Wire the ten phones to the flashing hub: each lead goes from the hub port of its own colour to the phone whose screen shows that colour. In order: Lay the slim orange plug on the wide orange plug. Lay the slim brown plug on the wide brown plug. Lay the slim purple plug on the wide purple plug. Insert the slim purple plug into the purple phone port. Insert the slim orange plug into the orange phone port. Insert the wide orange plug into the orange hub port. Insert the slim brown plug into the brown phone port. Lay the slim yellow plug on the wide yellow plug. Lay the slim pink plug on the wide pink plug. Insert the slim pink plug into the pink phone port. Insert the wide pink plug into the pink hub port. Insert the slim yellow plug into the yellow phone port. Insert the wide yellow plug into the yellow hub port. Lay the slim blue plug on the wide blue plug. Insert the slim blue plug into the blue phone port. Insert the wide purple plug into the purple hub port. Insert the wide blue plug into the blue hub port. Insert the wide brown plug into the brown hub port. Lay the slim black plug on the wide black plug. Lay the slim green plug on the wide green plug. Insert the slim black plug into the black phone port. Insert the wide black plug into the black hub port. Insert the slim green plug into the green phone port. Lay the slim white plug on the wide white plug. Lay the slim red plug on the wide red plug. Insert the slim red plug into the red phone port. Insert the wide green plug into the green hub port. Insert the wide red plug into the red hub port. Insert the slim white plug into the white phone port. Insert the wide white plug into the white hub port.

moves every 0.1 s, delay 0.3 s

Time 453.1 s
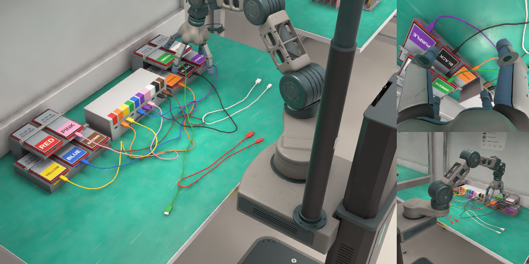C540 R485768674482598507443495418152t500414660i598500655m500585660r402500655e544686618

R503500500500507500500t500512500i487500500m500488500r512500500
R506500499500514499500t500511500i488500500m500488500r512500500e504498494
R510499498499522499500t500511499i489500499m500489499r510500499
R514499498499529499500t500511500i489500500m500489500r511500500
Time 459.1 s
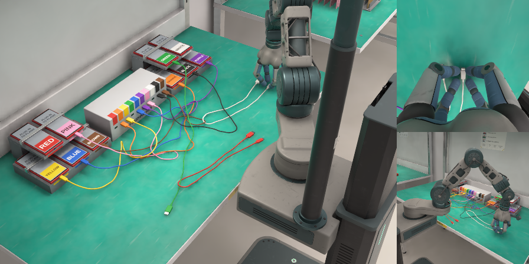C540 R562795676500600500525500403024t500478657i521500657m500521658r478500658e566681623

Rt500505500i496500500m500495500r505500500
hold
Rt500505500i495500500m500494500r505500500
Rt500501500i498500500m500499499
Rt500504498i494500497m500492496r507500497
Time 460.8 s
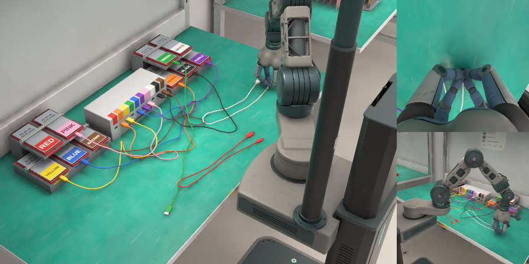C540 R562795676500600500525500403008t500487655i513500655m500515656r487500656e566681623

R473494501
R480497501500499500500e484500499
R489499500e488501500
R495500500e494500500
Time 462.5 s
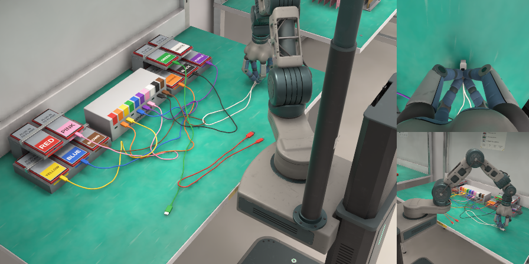C540 R550792681500600500528500404008t500487655i513500655m500515656r487500656e557683624

R500500500
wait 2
Rt500504498i492500496m500489494r509500495
Rt500497501i501500500m500499498r499500499
Rt500492502i508500502m500506501r493500501
Rt500491502i509500502m500507501r491500502
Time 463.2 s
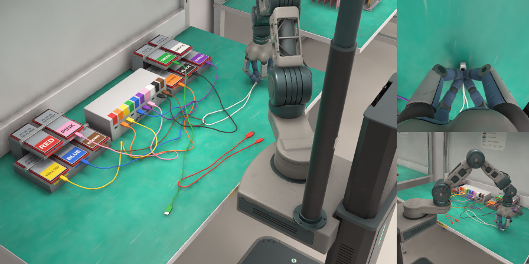C540 R551793682500600500528500404008t500487655i513500655m500515656r487500656e558683625

Rm500507502
R500498500m500503501r497500501
R498490497
R496480493
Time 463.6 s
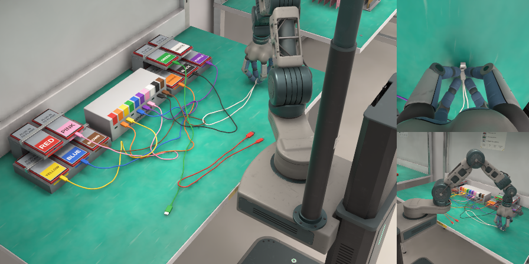C540 R551793682500600500528500404021t500480657i520500657m500520657r480500657e558683625

R493476489
R493478486
R494485489
R496491493
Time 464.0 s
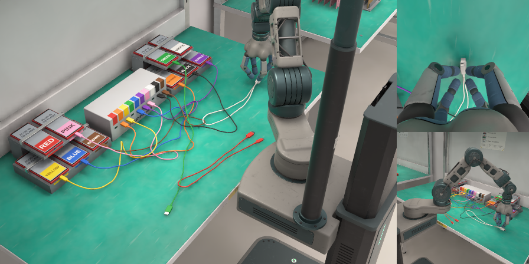C540 R550787680500600500528500404024t500478657i522500657m500521658r479500657e558681622

R498496497
hold
R500499500
hold
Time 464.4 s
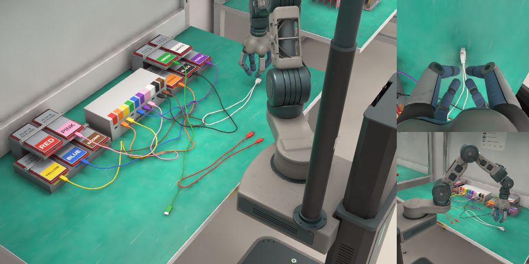C540 R548782676500600500528500404024t500478657i522500657m500521658r479500657e557677616

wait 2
R499500495500490500500
R499500489500478500500
R498500483500467500500
R498501480500460500500
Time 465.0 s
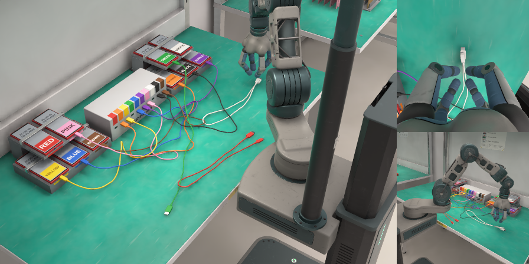C540 R548781676500600500530500404024t500478657i522500657m500521658r479500657e556676616

R498501478500456500500
R498500477499454500500
R497500477499453500500e510494486
R497501477499454500500
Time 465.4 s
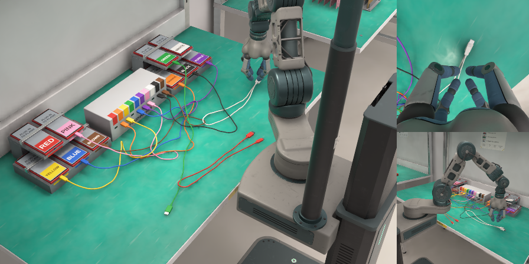C540 R547782668500600501572500431024t500478657i522500657m500521658r479500657e558674612

R498501476499454501500
R497500476500453501500
R498500477500453500500
R498500477500454500500
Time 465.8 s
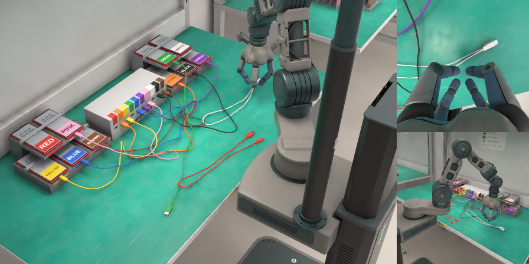C540 R546782658500600500600500493024t500478657i522500657m500521658r479500657e561671606

R497501477499454500500
R497501477499454500500
R498500477499454500500
R498500477500454500500
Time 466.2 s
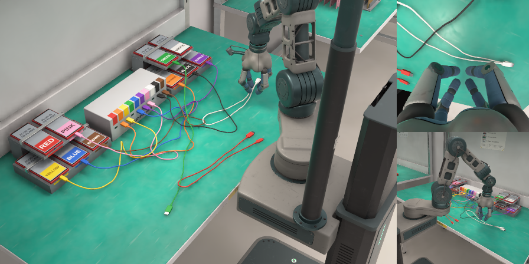C540 R545782648500600500582500558024t500478657i522500657m500521658r479500657e564669599

R498501477500453500500
R497501477499453500500e513498489
R497500477499454500500e518500492
R498500477499454500500e520500492
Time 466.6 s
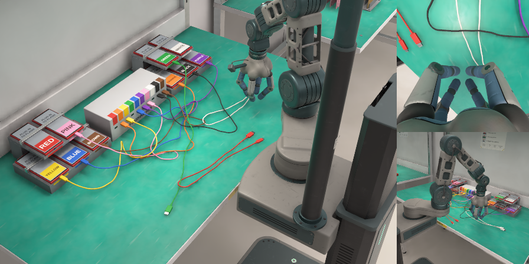C540 R544782640500600500535500594024t500478657i522500657m500521658r479500657e567667592

R498500477500454500500e519501492
R497501477500454500500e517502492
R497501476499454501500e514502491
R497500476499453501500e511501490
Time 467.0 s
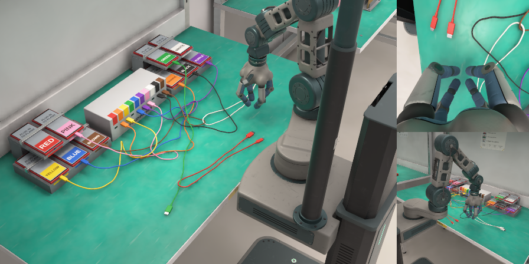C540 R543782628500600500459500591024t500478657i522500657m500521658r479500657e574667588

R497500476499453500500e510501489
R497500477500454500500e508501489
R497501477500454500500e506501488
R497501477500453500500e506500489
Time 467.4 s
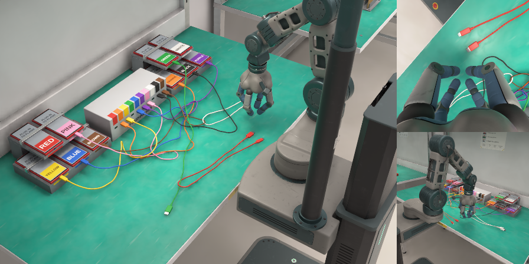C540 R542783618500600500410500544024t500478657i522500657m500521658r479500657e581667584

R498500477499453500500e506500489
R498500477499454500500e505500490
R497501477500454500500e505500490
R497501477500454500500e504499491
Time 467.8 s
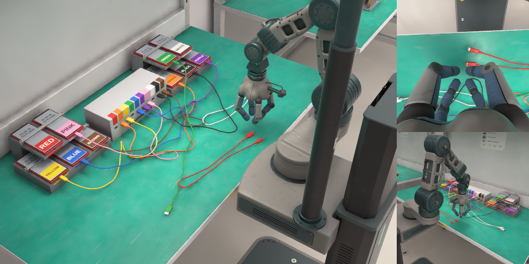C540 R541783608500600500403500477024t500478657i522500657m500521658r479500657e584668579

R498500477500454500500e504498492
R498500478499455500500e504499492
R498500482499464500500e503500494
R499500487500475500500
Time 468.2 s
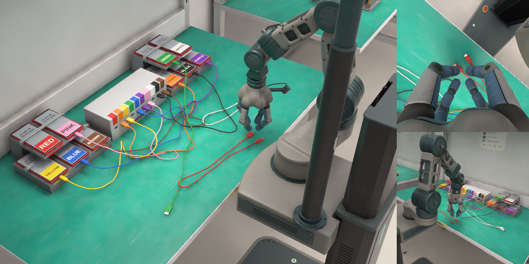C540 R540783599500600500439500421024t500478657i522500657m500521658r479500657e586668575

R499501493500485500500
R499501496500491500500
hold
R500499499500498500500
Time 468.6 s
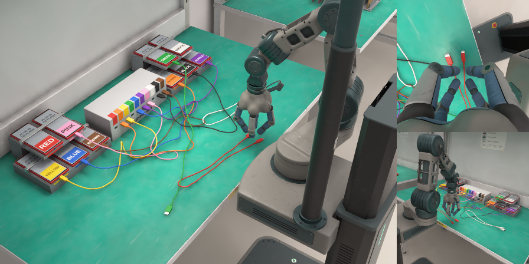C540 R540783592500600500480500402024t500478657i522500657m500521658r479500657e587667572

hold
hold
hold
R506506504
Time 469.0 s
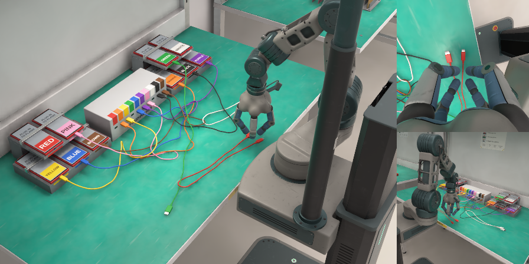C540 R540783591500600500488500401024t500478657i522500657m500521658r479500657e587667572

R512512509e497503499
R515518512499501500500e494505501
R515521511e492506504
R510521508e491507505
R505517503
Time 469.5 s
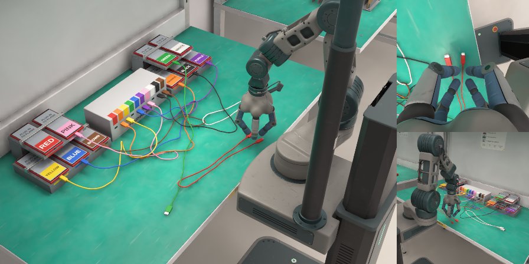C540 R541785592500600500489500401024t500478657i522500657m500521658r479500657e587667572

R501511500
R500506500
hold
R500501500
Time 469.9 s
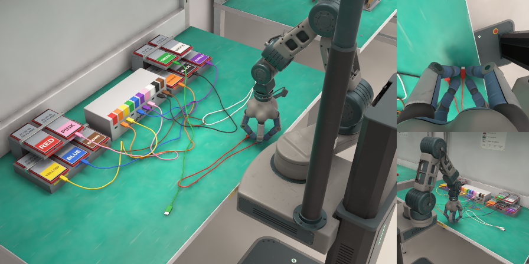C540 R547794596500600499488499401024t500478657i522500657m500521658r479500657e583670575

hold
Rt500504500i496500500m500495500r505500500
hold
Rt500505500i496500500m500495500r505500500
Rt500505500i496500500m500494499
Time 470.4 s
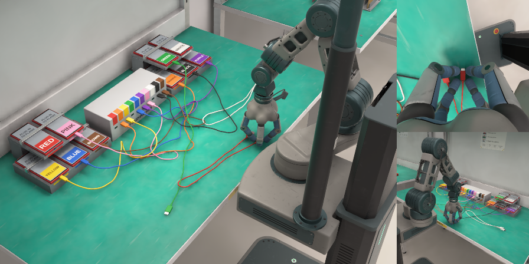C540 R547796596500600499488499401024t500478657i522500657m500521658r479500657e582671575

Rt500499500i501500500m500493499r500500499
Rt500503498i494500497m500492496r508500496
Rt500505497i492500496m500491495r510500496
Rr508500497
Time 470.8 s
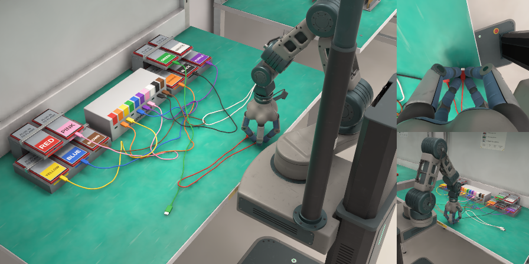C540 R546795596500600499488499401017t500483658i518500658m500519659r482500658e582671575

hold
Rm500493497r507500497
Rt500503499i494500498m500493497r507500497
Rt500503499i493500497m500493497r507500497
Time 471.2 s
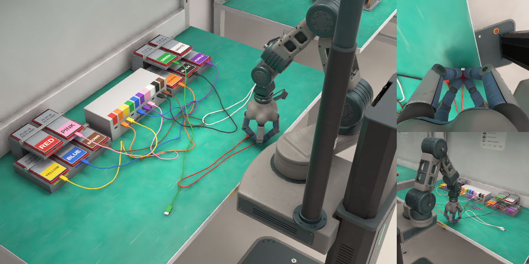C540 R547796596500600499488499401011t500485656i515500656m500515656r485500656e582671575

Rt500504498i492500496m500492496r508500496
R495496501501498500500t500505497i491500495m500490495r510500495
R485486501501494500500t500506497i490500494r511500494
R476481501500490500500i489500494m500488494r512500494
R473487502500489500500t500507496i487500493m500487493r513500493
R476494502500490500500t500508496i486500492m500486492r514500492
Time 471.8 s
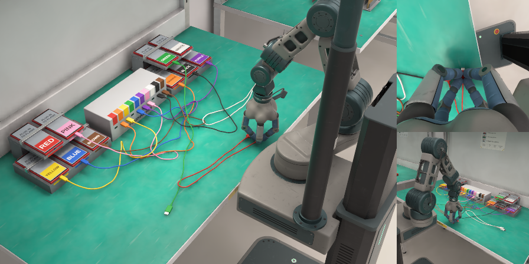C540 R545794596500600500490500400008t500486656i514500656m500513656r487500656e582671575

R484497501500493500500
R492498500500496500500
R497500500
R499501501
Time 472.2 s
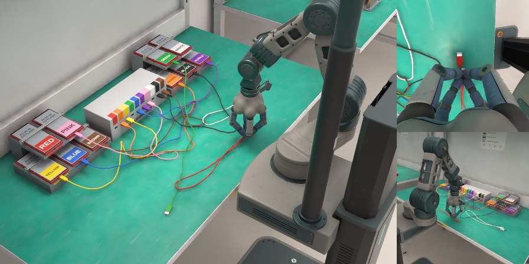C540 R535789597500600500505500400008t500486656i514500656m500513656r487500656e579670576

hold
R500500500
hold
hold
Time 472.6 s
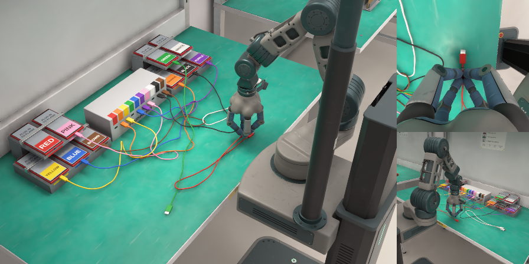C540 R533789597500600500507500400008t500486656i514500656m500513656r487500656e578670577

R504503505
R508506510
R510508511500501500500
R508507509
R505505506
R503504504
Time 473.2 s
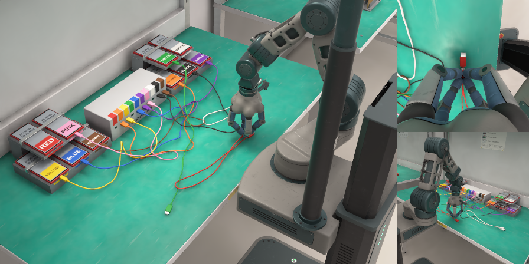C540 R535790599500600500507500400008t500486656i514500656m500513656r487500656e578671578

hold
hold
hold
Rt500507496i488500493m500487493r513500493
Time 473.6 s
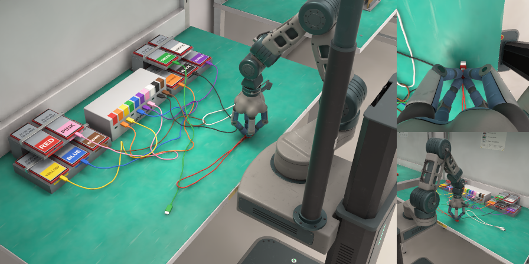C540 R537793602500600500507500400008t500486656i514500656m500513656r487500656e577671579

Rt500501499i495500497m500496497r504500497
Rt500495501i504500501m500505501r495500500
Rt500493502i507500502m500508502r492500502
Rt500493502i508500502m500509502r491500502
Rm500505501
R499494499t500488500i512500500m500512500r487500500
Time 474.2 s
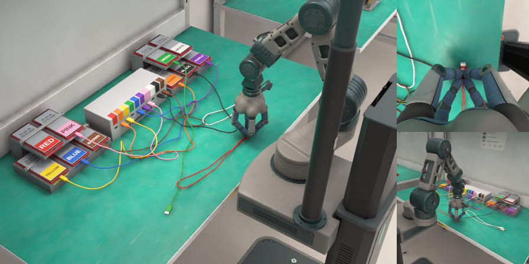C540 R538793602500600500506500400009t500485656i514500655m500513655r487500655e577671579

R496484496t500478500i523500500m500523500r477500500
R493478492t500469500i532500500m500532500r468500500
R490477489t500465500i537500500m500537500r463500500
R491481490t500463500i539500500m500539500r462500500
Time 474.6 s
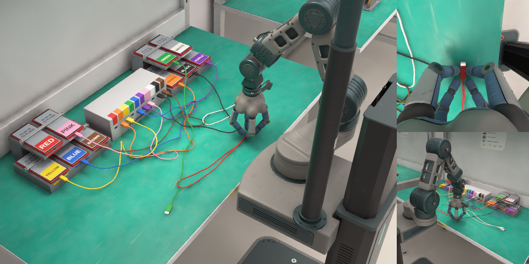C540 R537792602500600500506500400028t500476657i523500657m500523657r476500657e578671579

R494488493t500463500i539500500m500539500r461500500
R496494496t500473499i528500499m500529499r471500499
R498497498i517500499
hold
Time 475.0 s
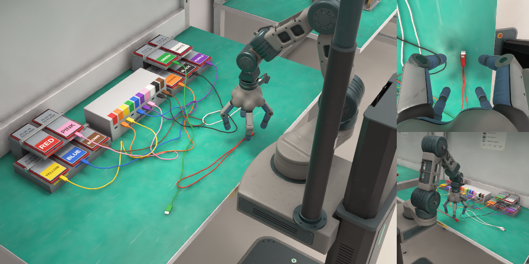C540 R534784598500600500507500400099t500440658i558500658m500558658r442500658e582669575

R500500500m500502500
hold
hold
hold
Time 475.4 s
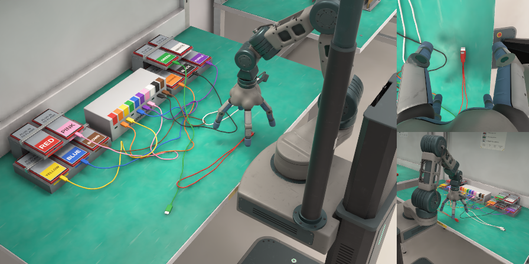C540 R533781596500600500507500400160t500406657i593500658m500593657r407500657e583668575

Ri502500499r498500499
Ri510500495r490500496
Ri519500489r481500490
Ri518500489r476500485
Ri518500488r482500487
Ri515500489r487500490
Rr493500494
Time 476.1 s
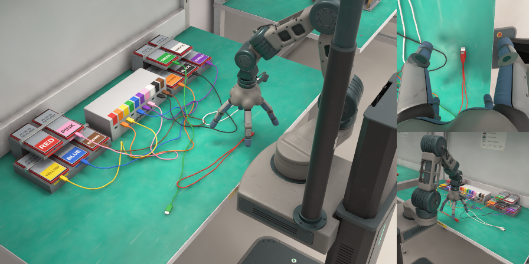C540 R533781597500600500506500400160t500406657i606500651m500593658r393500651e583668575

hold
hold
R497499502t500512500m500488500r499500499
R494498504
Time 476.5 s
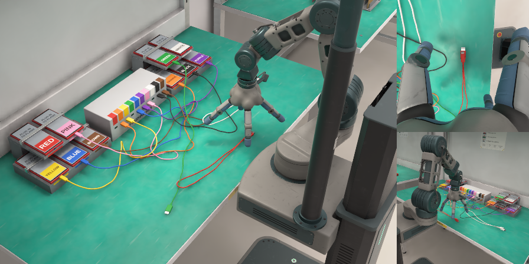C540 R533781597500600500506500400160t500406657i623500639m500593658r377500639e583668575

R492497506t500511500m500489500
R491497507t500511499m500490499
R489496508500502500500t500512500m500489500e493504502
R488495509500504500500t500512500m500489500
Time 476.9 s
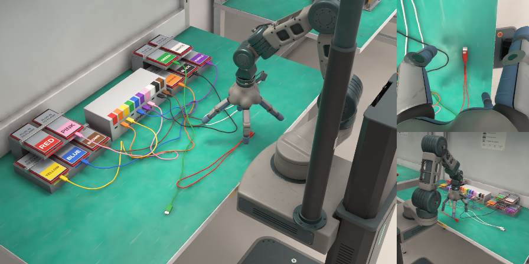C540 R531781598500600500506500400146t500417658i624500638m500583658r376500638e582668575

R489496509500508501500t500513500m500489500
R490497510500512501500t500512500m500489500
R494498508500515501500t500512500m500489500
R498498505500517501500t500512500m500489500
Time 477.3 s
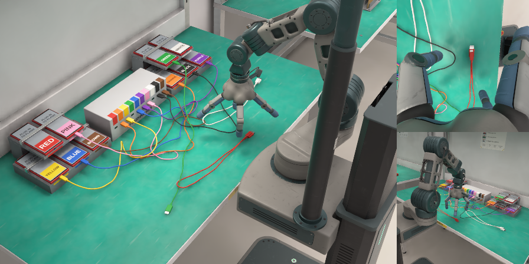C540 R527779601500600500504500400123t500430657i624500638m500572658r376500638e579670577

R501499503500517501500t500512500m500489500
R501500502501517501500t500512500m500489500
R502500502501517501500t500512500m500488500
R502500502501517501500t500512500m500488500
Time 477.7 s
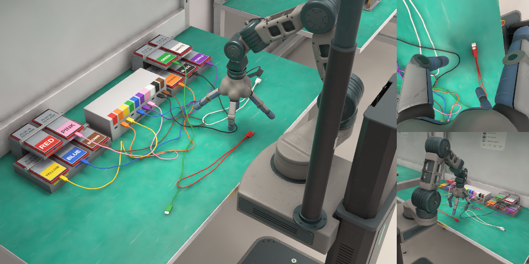C540 R525778604499600500479499402091t500448658i624500638m500558658r376500638e578670578

R502500503500517501500t500512500m500487500
R502500503500516501500t500512500m500487500
R502500503501516501500t500512500m500487500
R502500502501517501500t500505500m500487500
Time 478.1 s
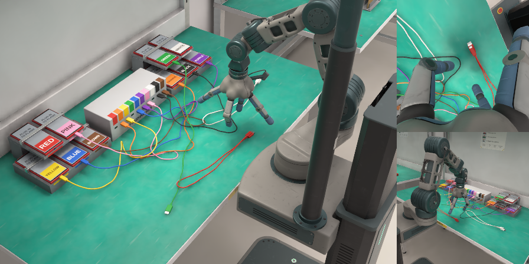C540 R525778605497600501455500411061t500463658i624500638m500544658r376500638e579670578

R501500502501517501500t500506500m500488500
R501500503501517501500t500504499m500494498r501500501
R502500502500517500500t500503500m500495499r499500500
R502500502500517500500t500504498i499500500m500493497r501500501e501502496
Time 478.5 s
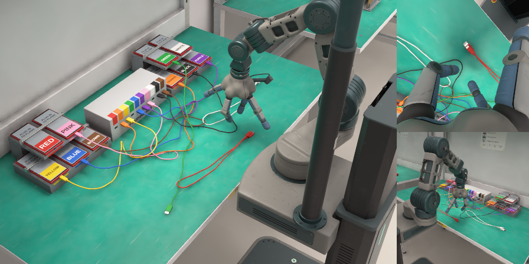C540 R526778606496600503434500425034t500475658i624500638m500528658r376500638e580670577

R502500503501516500500t500500501i500500499m500498500r499500500
R502499502501516501500t500504498i499500501m500495498r501500501
R501500502501517501500t500498501i501500499m500502502r499500499
R501500503501517500500m500502501
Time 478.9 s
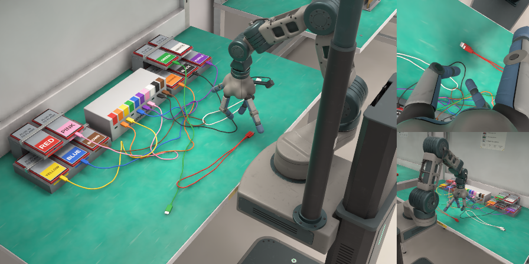C540 R527778607497600504419500441023t500479657i624500639m500521657r376500638e580670577

R502500502501517500500
R502500502501517500500
R502500502501516500500
R501500503501516500500
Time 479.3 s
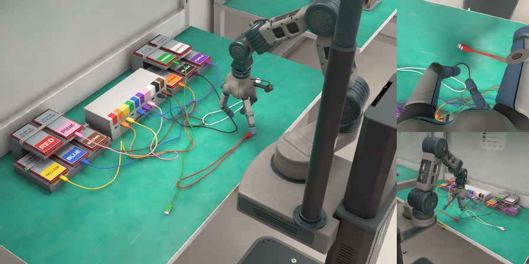C540 R527778609498600507406500466023t500479657i624500638m500521657r376500638e580670576

R501500503501517500500
R502500502501517500500
R502500502501516500500
R502500503501517500500
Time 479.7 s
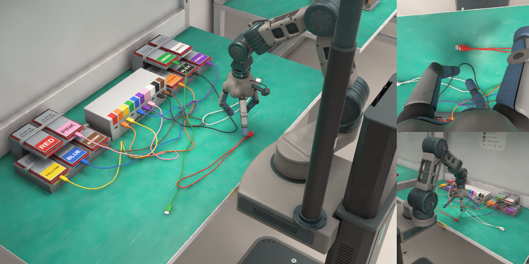C540 R528778609499600509401500487024t500478658i624500638m500522657r376500638e580670576

R501500503501517500500e498503497
R501500502501517500500
R502500502501517500500
R502500503501516499500
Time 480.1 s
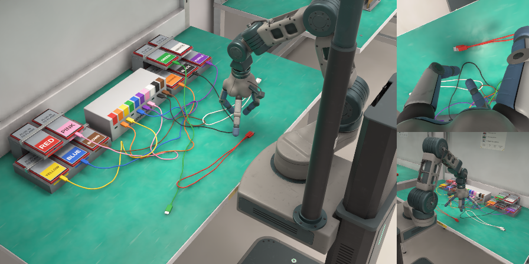C540 R529778611502599510401500516024t500478658i624500638m500522657r376500638e579671576

R503500502501516499500
R504500500501516499500
R508500497501516500500
R513500494501514500500e508495497
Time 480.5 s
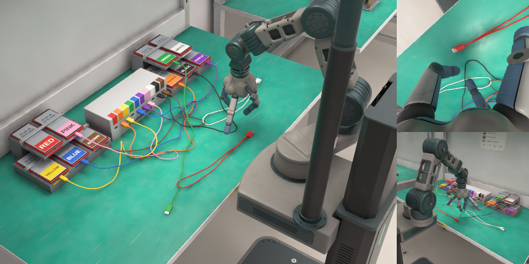C540 R530778612505599511408500540024t500478658i624500638m500522657r376500638e578672575

R519500489501509500500e513493495
R521500487500505499500e515493493
R516500488e512495494
R510500493
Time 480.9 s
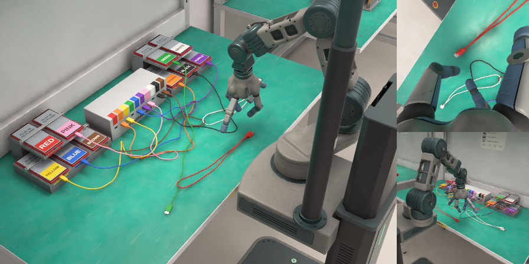C540 R534778610508599511419500559024t500478658i624500638m500522657r376500638e579671575

R504500497
R502500499
hold
R500500500
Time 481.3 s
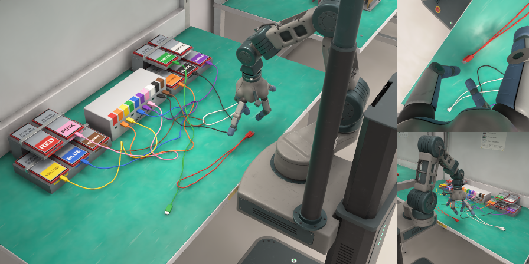C540 R540778606509599511421500561024t500478658i624500638m500522657r376500638e584669572

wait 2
R495509493
R490519487500500501500e486501507
R489529486
R492533489
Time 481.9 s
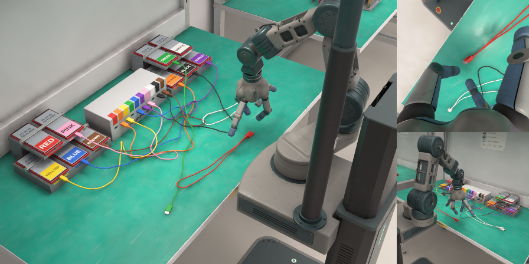C540 R541778606509599511421500561024t500478658i624500638m500522657r376500638e585669572

R496529492
R498520497
R500512500
R500506501
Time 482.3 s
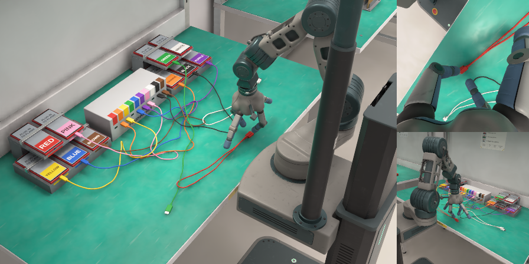C540 R537789601508599511421500561024t500478658i624500638m500522657r376500638e576671575

R500502500
hold
Rt500505500m500496500
hold
